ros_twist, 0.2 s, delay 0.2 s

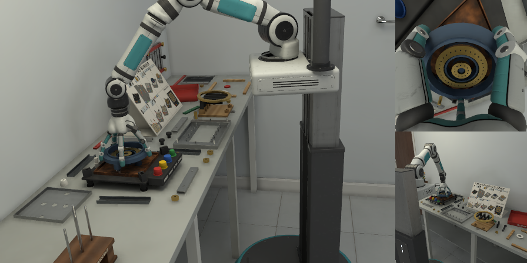R 636 178 90, 0 0 -100, 98 -20 0, 158, tips 0 -91 145, 86 -27 145, 52 73 146, -53 72 146, -85 -27 146. Base. Camera 202 1596 735, 11 -92 -37, -99 -8 -8

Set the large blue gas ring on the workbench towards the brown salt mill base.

twist: {linear: {x: -0.004, y: -0.001, z: 0.059}, angular: {x: 0.00, y: 0.00, z: 0.00}}
gripper: {position: 0.149}
thumb: {thumb_x: 0.000, thumb_y: 0.000, thumb_z: 0.000}
index: {index_x: -0.006, index_y: -0.009, index_z: 0.005}
middle: {middle_x: 0.005, middle_y: -0.004, middle_z: 0.001}
ring: {ring_x: 0.000, ring_y: 0.000, ring_z: 0.000}
little: {little_x: 0.000, little_y: 0.000, little_z: 0.000}
cmd_vel: {linear: {x: 0.000, y: 0.000}, angular: {z: 0.00}}
